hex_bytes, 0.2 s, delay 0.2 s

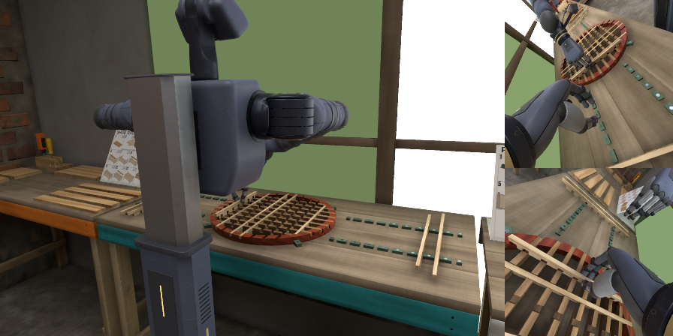R -69 442 1328, -1 100 -3, -86 0 52, 4, tips 15 36 124, 24 55 126, 6 55 125, -10 40 62, -21 38 55. L -264 355 1478, 0 100 0, -86 0 50, 24, tips 14 -27 124, 24 -66 126, 6 -66 125, -9 -40 66, -22 -39 59. Base. Camera 1269, -1 23 97, 100 4 0

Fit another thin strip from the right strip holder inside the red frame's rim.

7FE803832800800800FFF800800800800800800800800800800800800800800800800800800800800800BFB800800800800800800800800800800800800800800800800800800
